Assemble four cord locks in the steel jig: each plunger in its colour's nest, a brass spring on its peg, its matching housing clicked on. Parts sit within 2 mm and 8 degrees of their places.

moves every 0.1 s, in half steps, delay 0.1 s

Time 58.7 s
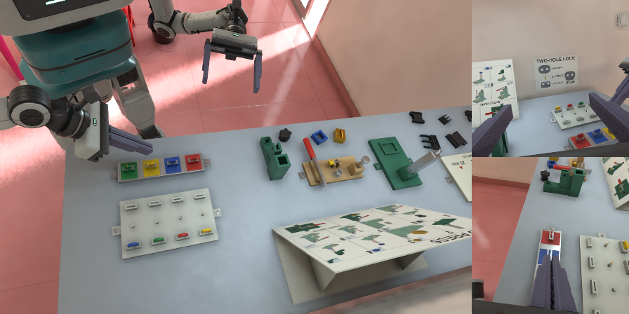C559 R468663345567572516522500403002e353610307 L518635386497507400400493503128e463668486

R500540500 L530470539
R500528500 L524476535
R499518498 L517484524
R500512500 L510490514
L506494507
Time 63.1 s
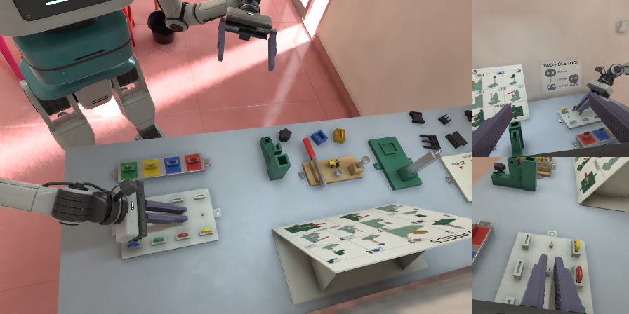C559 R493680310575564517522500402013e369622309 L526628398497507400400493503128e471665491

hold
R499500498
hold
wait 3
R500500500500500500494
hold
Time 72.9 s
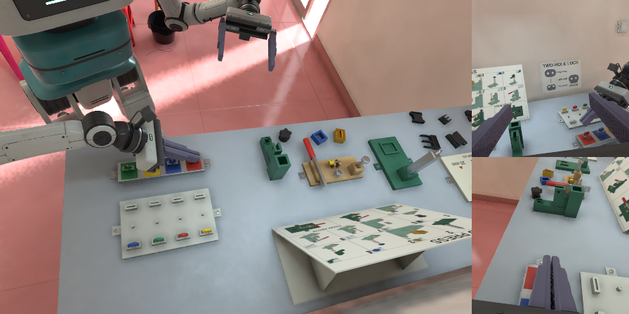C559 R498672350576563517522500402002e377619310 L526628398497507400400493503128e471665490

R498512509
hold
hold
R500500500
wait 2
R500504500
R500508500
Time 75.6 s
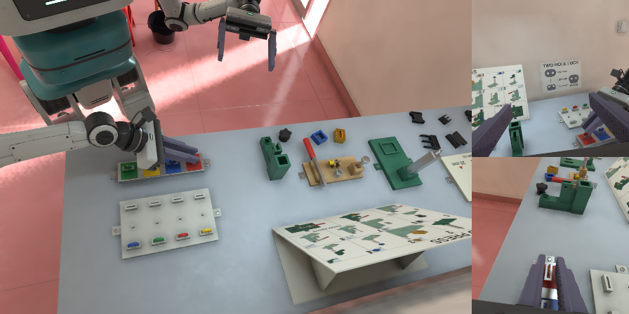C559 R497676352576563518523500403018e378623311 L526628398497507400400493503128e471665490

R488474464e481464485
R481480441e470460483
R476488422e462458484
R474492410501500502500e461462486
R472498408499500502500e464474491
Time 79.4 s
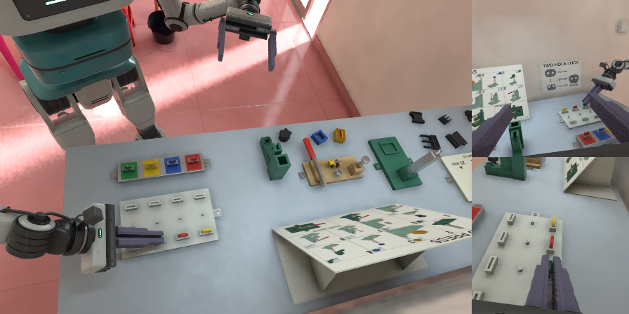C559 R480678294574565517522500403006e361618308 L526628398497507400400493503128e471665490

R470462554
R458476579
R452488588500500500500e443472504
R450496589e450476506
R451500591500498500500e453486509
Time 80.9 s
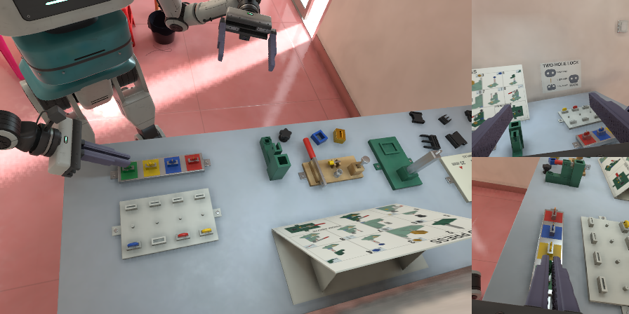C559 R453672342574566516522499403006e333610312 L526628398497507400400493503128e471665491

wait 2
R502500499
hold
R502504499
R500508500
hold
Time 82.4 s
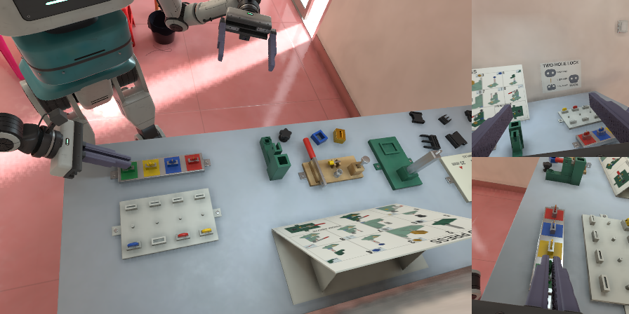C559 R453674342574566516522499403006e333612312 L526628398497507400400493503128e471665491

hold
R501504498
R501504496
hold
hold
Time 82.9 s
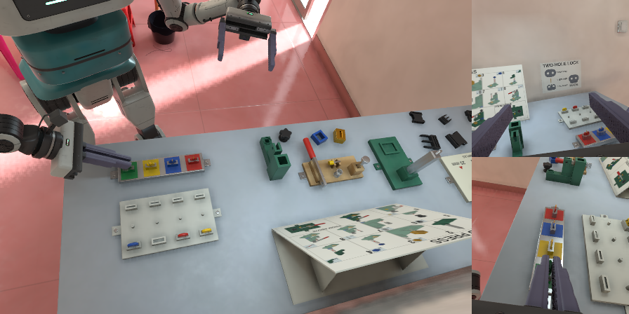C559 R453675342574565517523499403006e333612312 L526628398497507400400493503128e471665491

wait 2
R499502498
R499504498
R499506498
R499506498
R499506498
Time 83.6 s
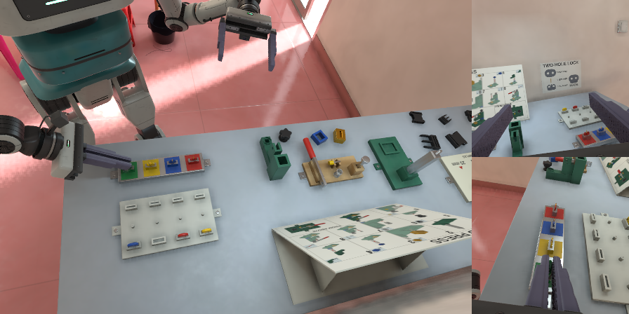C559 R453675342574566517523499403006e333612312 L526628398497507400400493503128e471665491

R499506498
R499506498
hold
hold
R499502498498500501512
hold
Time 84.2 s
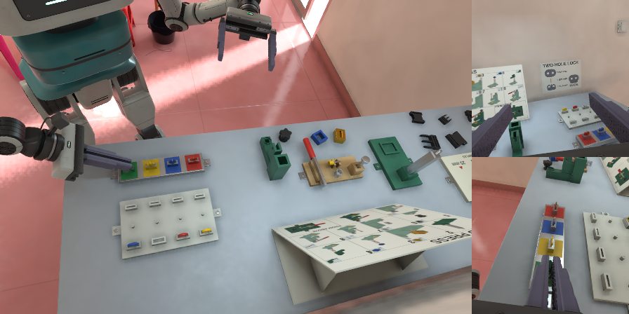C559 R453676342574565517523499403006e333613312 L526628398497507400400493503128e471665491

hold
hold
R501494502
R502482501
R512474490
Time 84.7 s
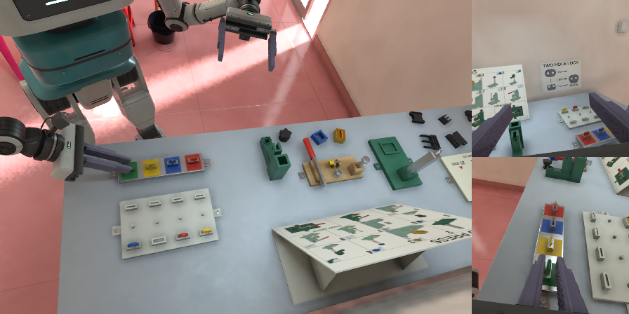C559 R453676342574566516523499403018e333613312 L526628398497507400400493503128e471665490

R529472477e525480487
R550476465502500499500e540482480
R566484454e557492480
R572490446e565496481
R573494444499500498500e568496485
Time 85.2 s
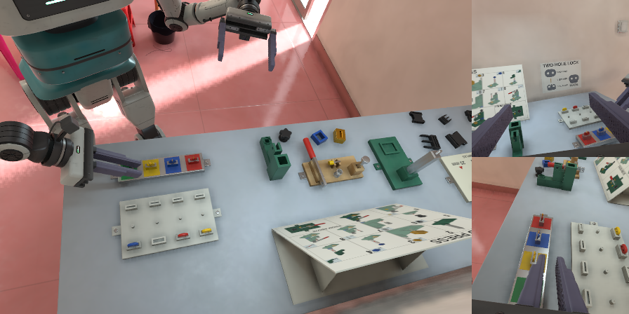C559 R463670334574565517523499403018e342609309 L526628398497507400400493503128e471665490

R573498444e568502489
R573500444499502498500e569506493
R574502446
R576500445
R573502444
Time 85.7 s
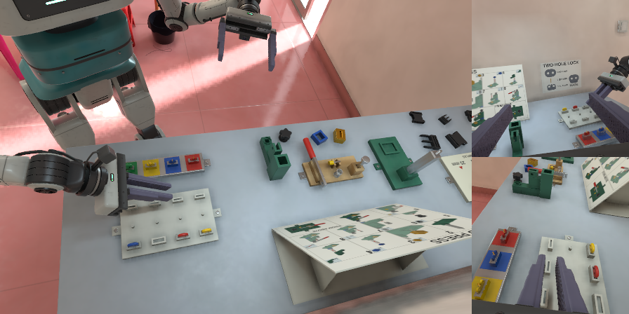C559 R484670319574565517523499403018e361610306 L526628398497507400400493503128e471665491

R573504444499500498500
R572514446
R568524447500502500500
R553534458500502500500
R530542475499502498500
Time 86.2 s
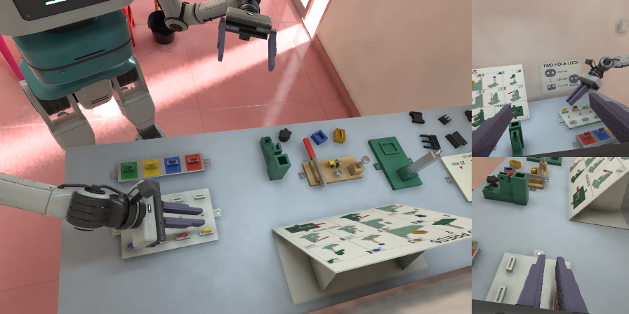C559 R505672305575564518523500403018e383617310 L526628398497507400400493503128e471665491

R511540488
R503526495
R501512498
hold
hold
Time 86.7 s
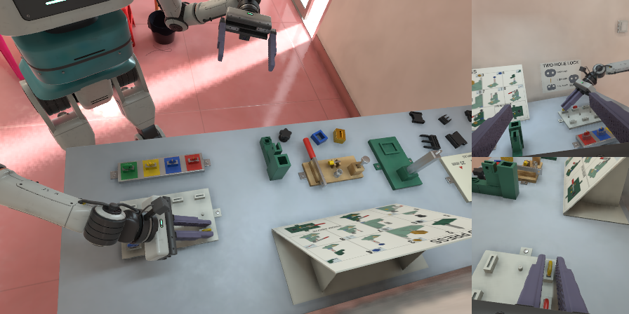C559 R509680301575563517523500403018e389622314 L526628398497507400400493503128e471665491

hold
R500500500500500500482
hold
hold
hold
hold
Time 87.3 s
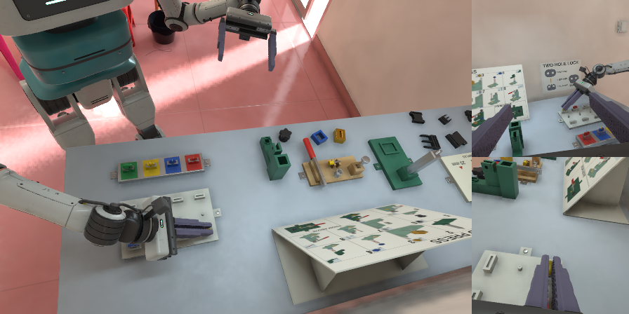C559 R509680301575563517522500403006e389622314 L526628398497507400400493503128e471665490

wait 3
R500490500
R498478501
R490466509
R481458522
R461462540
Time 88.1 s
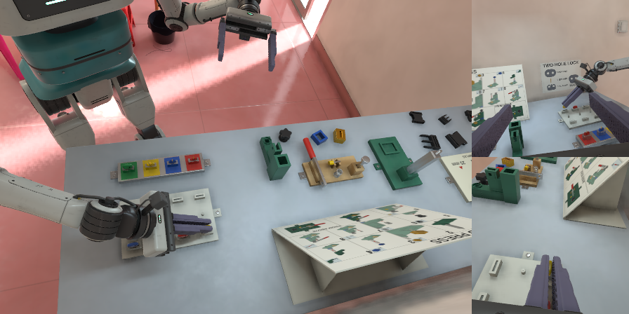C559 R508675303575564517522500402006e387620313 L526628398497507400400493503128e471665490

R446472559
R438486568
R437496570e437468485
R437500570500498500500e443470489
R437500570e446482494
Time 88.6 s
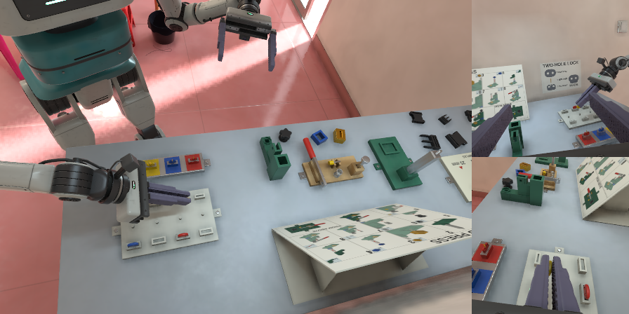C559 R492669319576563516522499402006e370611306 L526628398497507400400493503128e471665490

R437500572
R437500572
R439502569
R441504564
R453508553
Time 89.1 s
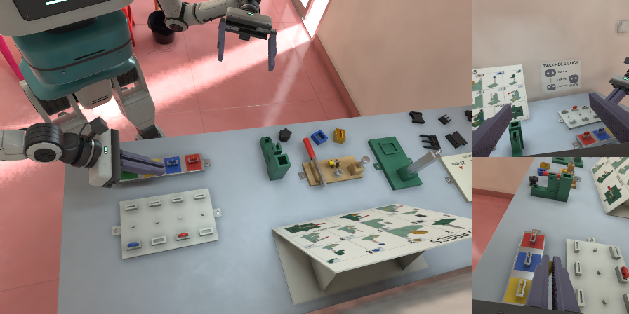C559 R475669338576563517522499403006e354610306 L526628398497507400400493503128e471665490

R465508539
R481510522
R494510510
R499508502
hold
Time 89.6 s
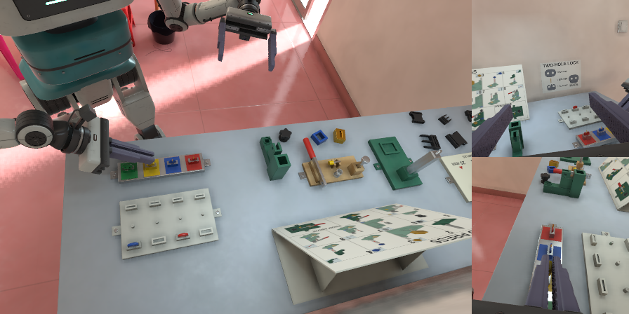C559 R468672345575563517523499403006e348615308 L526628398497507400400493503128e471665490

hold
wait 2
R500504500
R500508500
hold
hold
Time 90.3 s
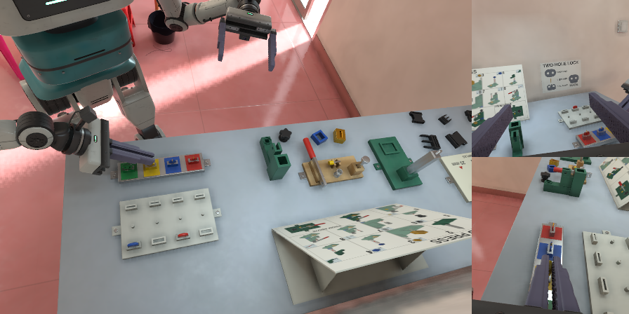C559 R468673345575563517523499403006e348615309 L526628398497507400400493503128e471665491

hold
R500508500e504498499
R500512500
R500508500
R500504500498500501500
hold
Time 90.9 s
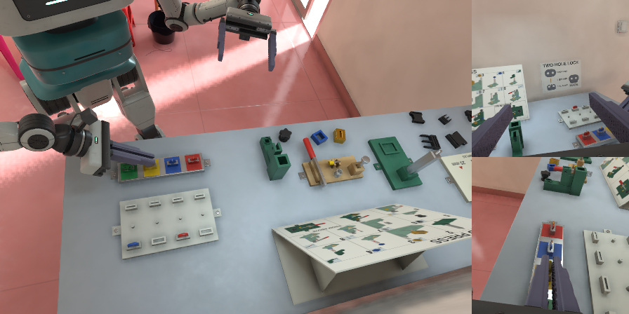C559 R468674345576563517523499403006e348615309 L526628398497507400400493503128e471665491

hold
R498504501
R499504502
hold
hold
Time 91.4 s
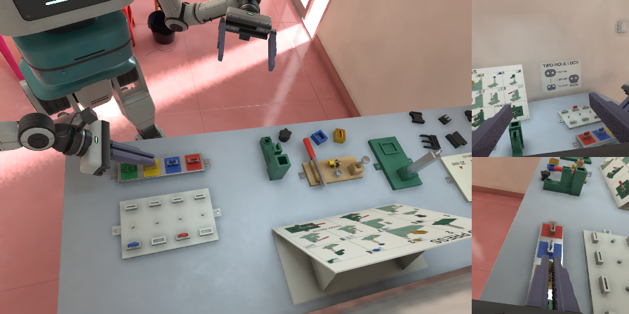C559 R468675345575564516522498403006e348616309 L526628398497507400400493503128e471665491

hold
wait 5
R500502500
R500506500
R499506498
R499504498
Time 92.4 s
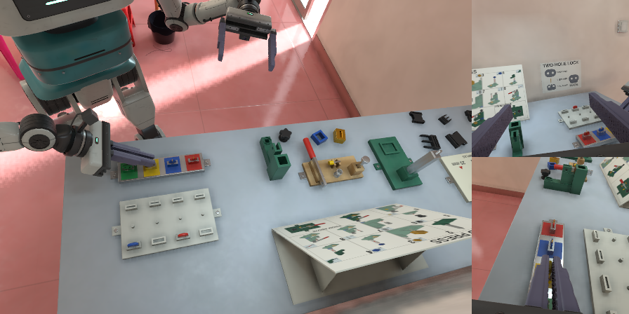C559 R468676345575564516523499403006e348616309 L526628398497507400400493503128e471665491

R499506498
R500508500
hold
hold
R498502499500500500512
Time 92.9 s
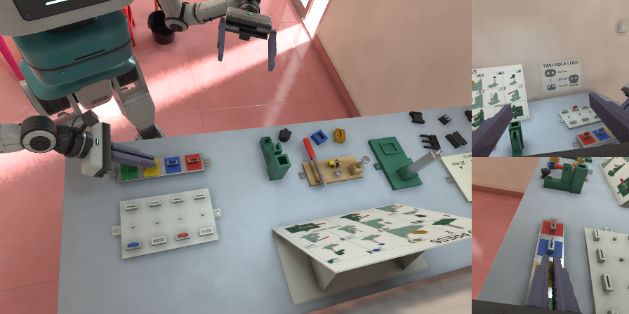C559 R468677345576563517523499403006e348617309 L526628398497507400400493503128e471665491

hold
hold
hold
R500500500
hold
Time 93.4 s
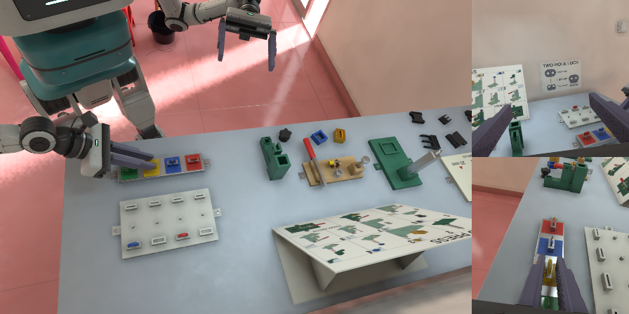C559 R468677345576563517522499403018e348617309 L526628398497507400400493503128e471665491

R502492499
R502482499
R499472484
R497468459501500502500
R495476433
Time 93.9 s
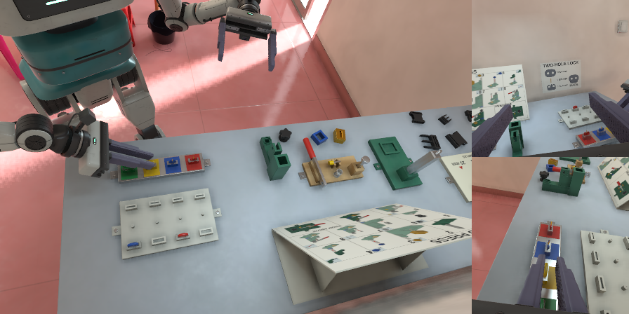C559 R468672343575564517523499403018e347615308 L526628398497507400400493503128e471665491

R496486412
R496494399
R495496395501500502500
R493500396
R493502396
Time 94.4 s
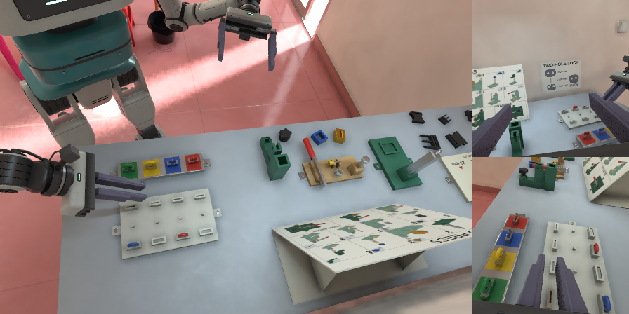C559 R467669317575565517522499403018e344605307 L526628398497507400400493503128e471665491

R494510400
R496520405
R497534424
R498544455499502502500
R499540482
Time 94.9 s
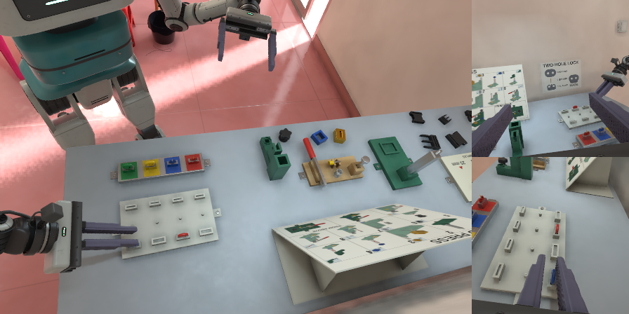C559 R465675292574565517523500403018e347612308 L526628398497507400400493503128e471665491

R500526494
R499512498500500500500
R501504502
hold
R500500500
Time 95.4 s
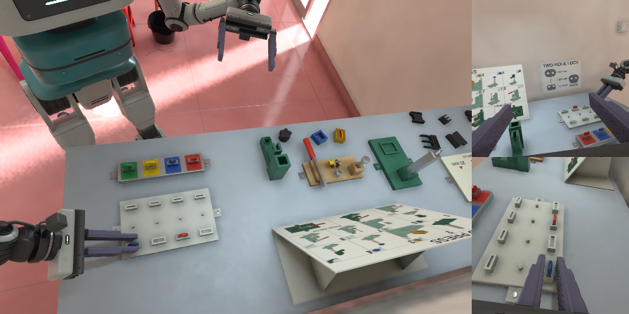C559 R465680291574565517523500403018e349615308 L526628398497507400400493503128e471665491

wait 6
R499500498500500500482
R500500500
hold
hold
hold
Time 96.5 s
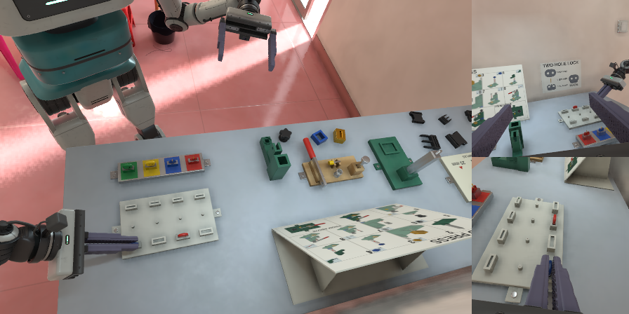C559 R465680291574565517522500403006e349615308 L526628398497507400400493503128e471665491

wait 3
R500490500
R501478502
R504464513e495474495
R508458527
R517464551
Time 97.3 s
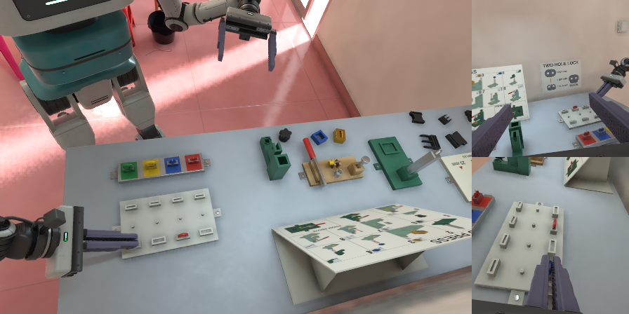C559 R466676292574565517522500403006e348612308 L526628398497507400400493503128e471665490

R524474576
R527486588
R528494590
R528498590
R528498590500500500500
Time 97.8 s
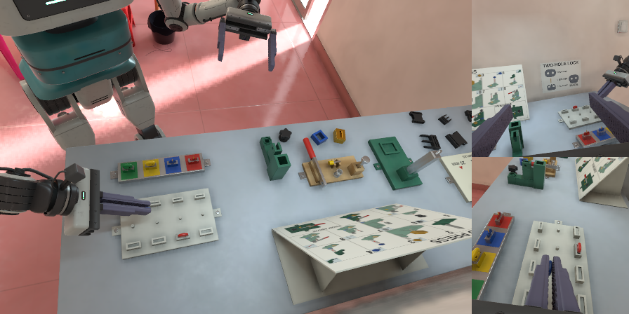C559 R472669312574565517522500403006e350605306 L526628398497507400400493503128e471665490

R528500590
R528500590500500500500
R527502588
R525504582
R521506567
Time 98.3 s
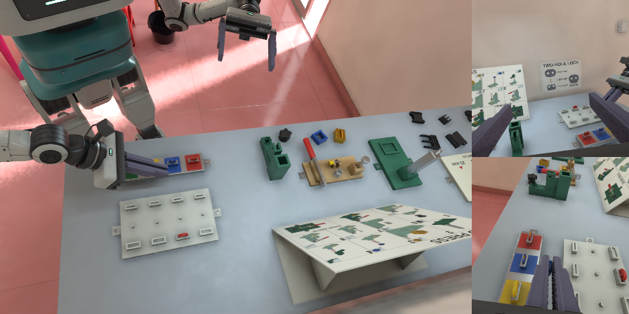C559 R479669337574565517523499403006e360605305 L526628398497507400400493503128e471665490

R516508548e528524504
R508510527499500498500
R503510512
R501506502500500500500
hold
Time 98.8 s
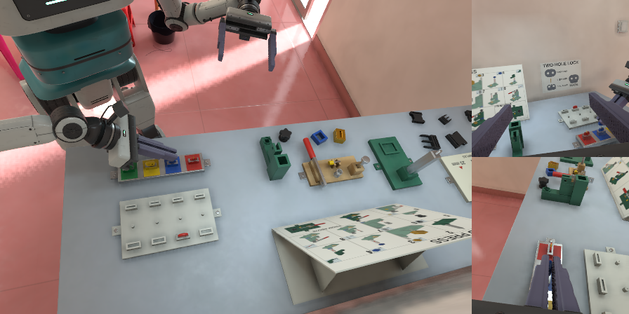C559 R483672349574565516522499403006e366612307 L526628398497507400400493503128e471665490

hold
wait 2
R500504500
R500508500
hold
R500502500
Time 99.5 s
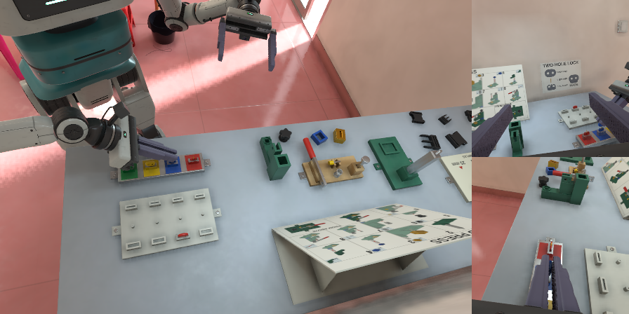C559 R483673349574565516522499403006e366613307 L526628398497507400400493503128e471665490

hold
hold
R500506500
R500512500
R500510500
hold
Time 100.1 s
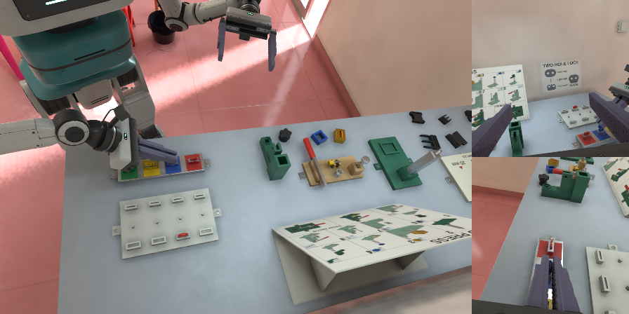C559 R483675349574565516522499403006e366614307 L526628398497507400400493503128e471665490

hold
R500502500
R499506498
R502506499
R502504499
R502504499
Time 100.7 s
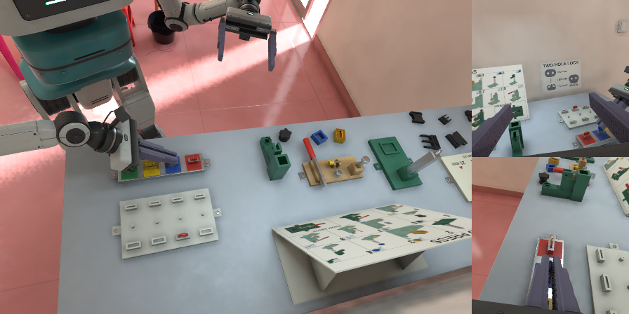C559 R483676349574565516522499403006e366615307 L526628398497507400400493503128e471665490

R502508499
hold
hold
hold
R502502499500500500512
hold
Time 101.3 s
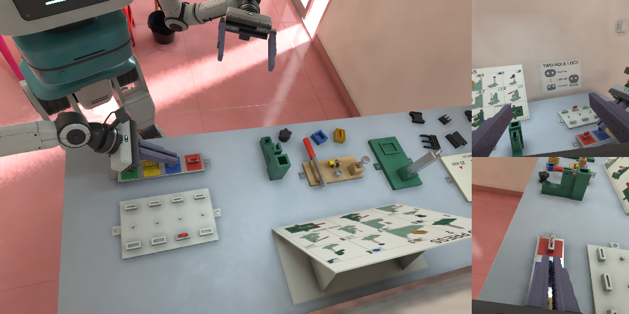C559 R483677349574565516522499403006e366615307 L526628398497507400400493503128e471665490

hold
hold
R500492500
R499482498
R504474484
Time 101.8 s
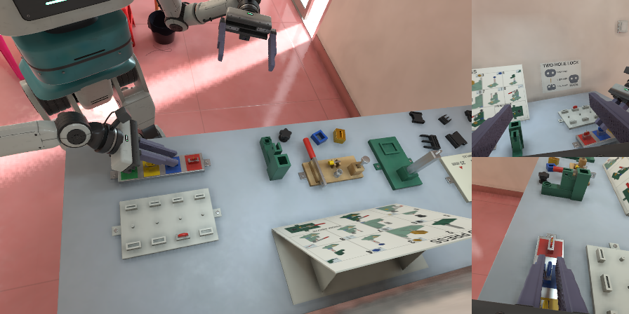C559 R483676349574565516522499403018e366615307 L526628398497507400400493503128e471665490

R508470462e500458492
R514474438e502448491
R518484418501500498500e502450493
R520494403e507458496
R523496398e506480498
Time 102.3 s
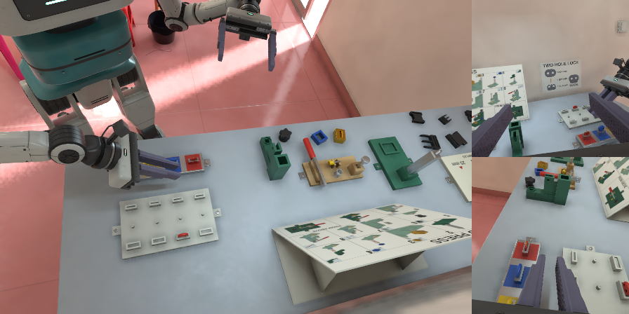C559 R486670333574565517522499403018e366604305 L526628398497507400400493503128e471665490

R523498400
R522502402501500498500
R521508405
R518522410
R515534429499500498500
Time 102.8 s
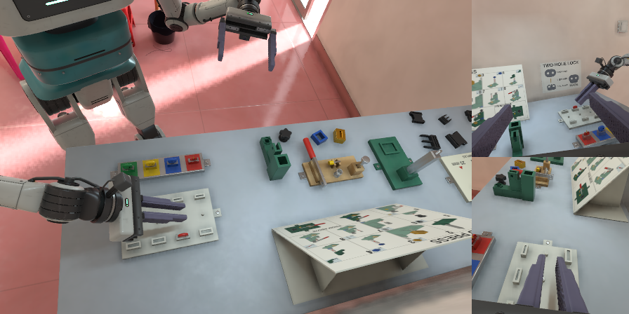C559 R493671306575564517522500403018e369609306 L526628398497507400400493503128e471665491

R509544460
R503540482
R500526494
R499512498
hold
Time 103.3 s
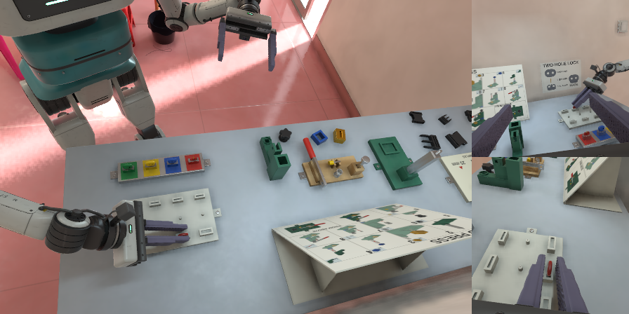C559 R494680298576563518523500403018e374618309 L526628398497507400400493503128e471665491

hold
hold
R499500498500500500482
hold
R501500502
hold
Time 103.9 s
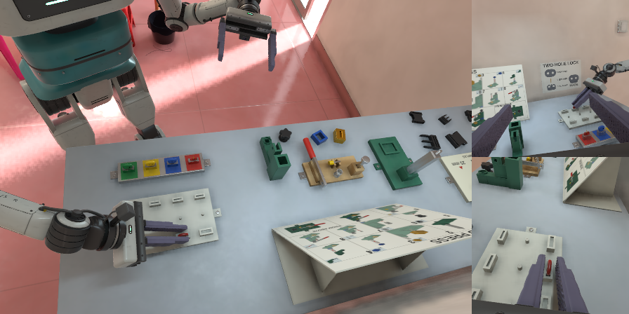C559 R494680297576563517522500403018e374618309 L526628398497507400400493503128e471665491

hold
hold
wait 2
R500490500
R501478502
R500464515
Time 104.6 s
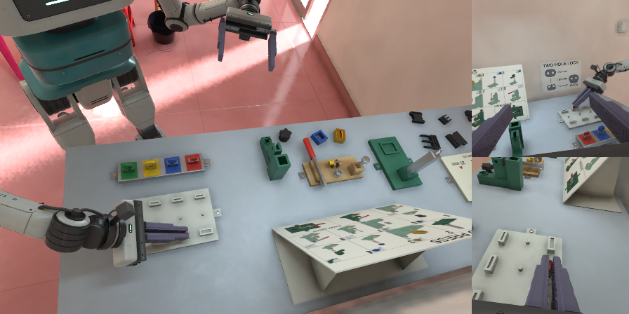C559 R494678298576563517523500403006e374618309 L526628398497507400400493503128e471665491

R501456533
R505462561
R506474586
R506486600
R504496601e520446496
